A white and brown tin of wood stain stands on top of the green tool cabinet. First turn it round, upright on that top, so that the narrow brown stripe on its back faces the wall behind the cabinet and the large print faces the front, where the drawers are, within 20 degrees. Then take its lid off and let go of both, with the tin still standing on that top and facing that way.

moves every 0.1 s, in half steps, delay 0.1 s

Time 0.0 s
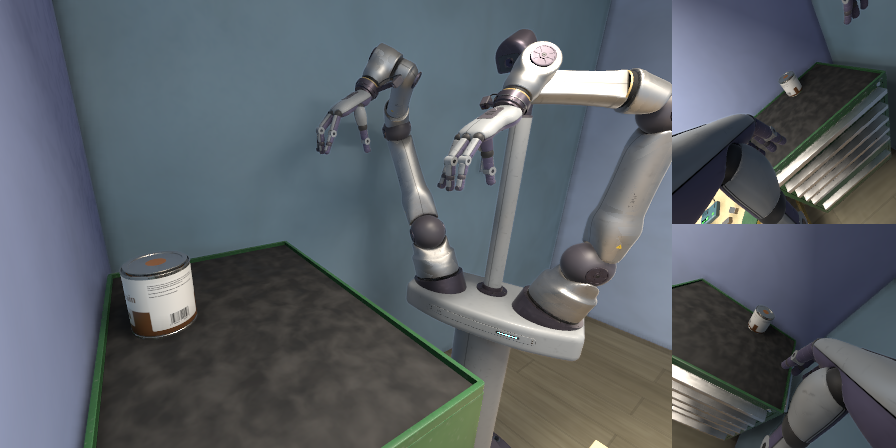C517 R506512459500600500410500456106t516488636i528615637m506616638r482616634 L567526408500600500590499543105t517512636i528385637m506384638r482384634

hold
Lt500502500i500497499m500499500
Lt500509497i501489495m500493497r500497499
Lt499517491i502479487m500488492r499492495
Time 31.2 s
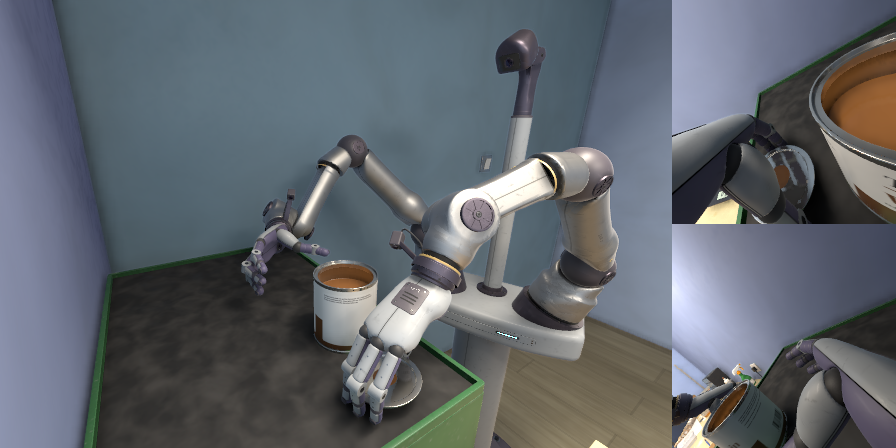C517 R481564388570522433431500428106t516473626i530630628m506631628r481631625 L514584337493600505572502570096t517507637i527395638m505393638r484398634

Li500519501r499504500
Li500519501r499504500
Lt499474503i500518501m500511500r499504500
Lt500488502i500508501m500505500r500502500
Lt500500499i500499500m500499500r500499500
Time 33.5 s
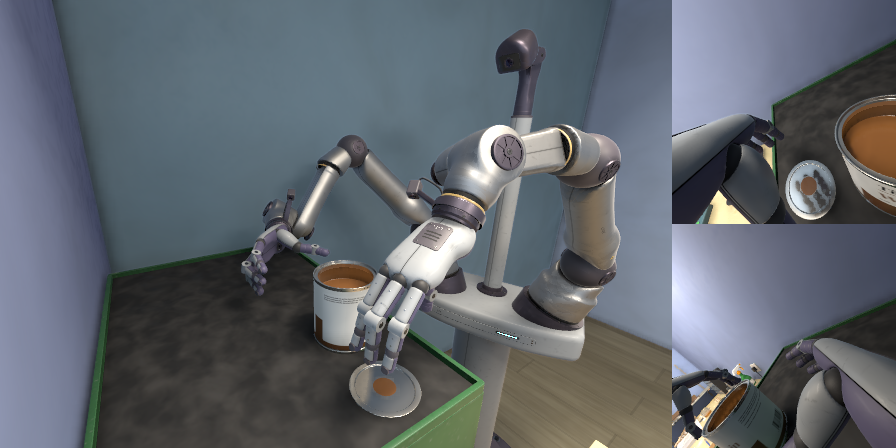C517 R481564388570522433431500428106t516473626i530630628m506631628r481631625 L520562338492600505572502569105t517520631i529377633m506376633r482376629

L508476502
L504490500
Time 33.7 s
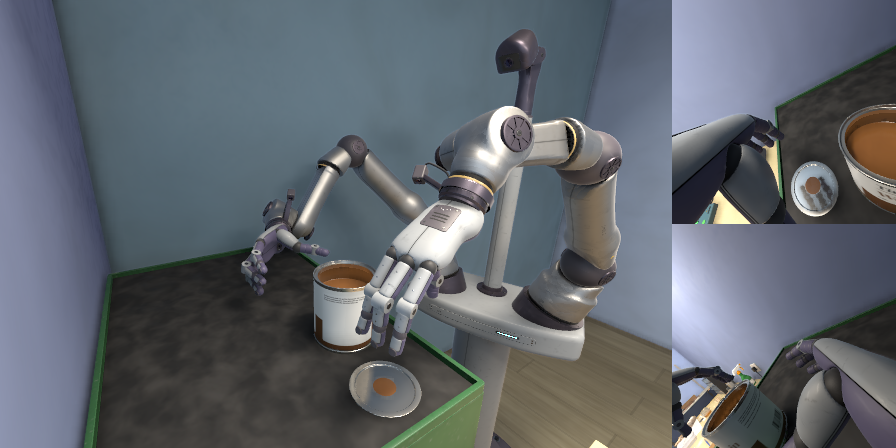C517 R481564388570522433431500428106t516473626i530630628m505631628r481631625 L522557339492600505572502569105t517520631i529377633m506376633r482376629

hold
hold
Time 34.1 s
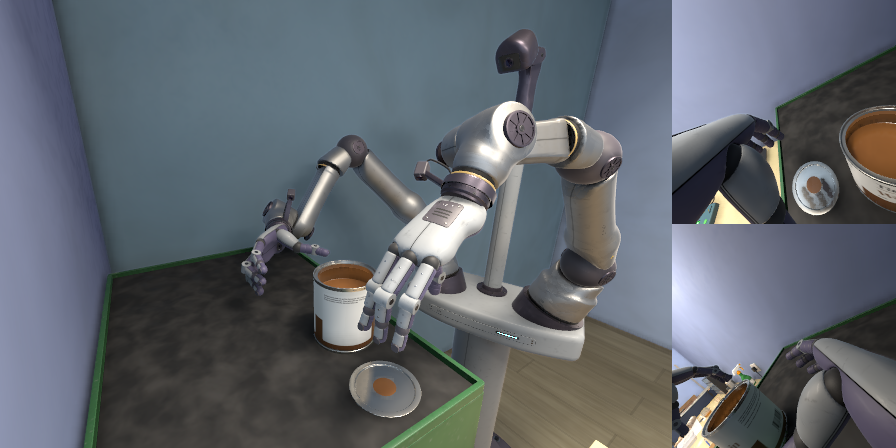C517 R481564388570522433431500428106t516473626i530630628m506631628r481631625 L522557339493600505572502569105t517520631i529377633m505376633r482376629

hold
hold
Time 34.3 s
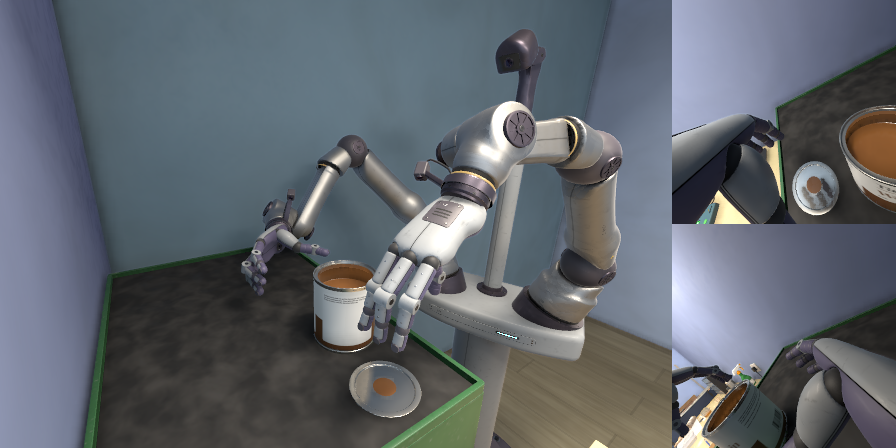C517 R481564388570522433431500428106t516473626i530630628m506631628r481631625 L522557339493600505572502569105t517520631i529377633m505376633r482376629

hold
hold
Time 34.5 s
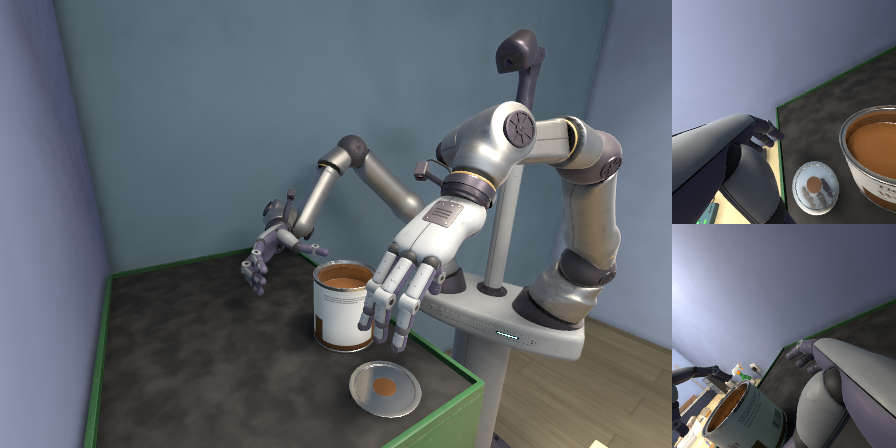C517 R481564388570522433431500428106t516473626i530630628m505631628r481631625 L522557339493600505572502569105t517520631i529377633m505376633r482376629

hold
hold
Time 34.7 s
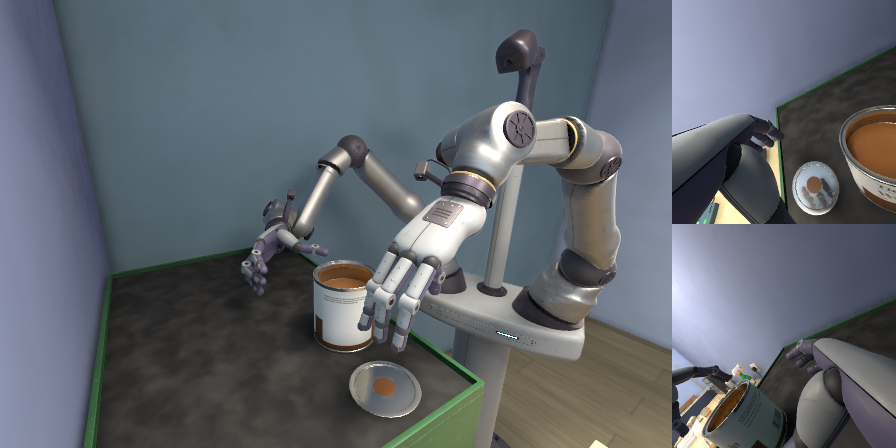C517 R481564388570522433431500428106t516473626i530630628m505631628r481631625 L522557339493600505572502569105t517520631i529377633m505376633r482376629

done
